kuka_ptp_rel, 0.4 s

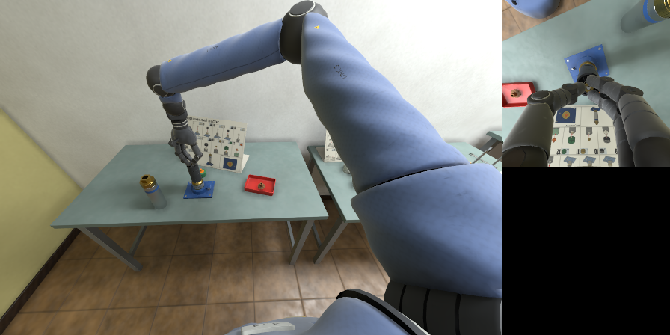R joints 112 9 -114 88 -71 22 115, 804 73 210, 0 -1 -100, 60 80 -1, 2, tips 0 -13 176, 15 9 177, -15 13 178. Torso joints 643. Base. Head -16 41. Camera 138 -26 706, 72 -21 -66, -28 -96 0

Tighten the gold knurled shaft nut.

PTP_REL {A1 -0.53, A2 0.17, A3 0.63, A4 -0.24, A5 -0.57, A6 -0.22, A7 29.38}
GRIP(0.0)
SET_thumb({thumb_x 0.0, thumb_y -0.7, thumb_z 0.8})
SET_index({index_x 0.0, index_y 1.1, index_z -0.1})
SET_middle({middle_x 0.0, middle_y -0.6, middle_z 0.1})
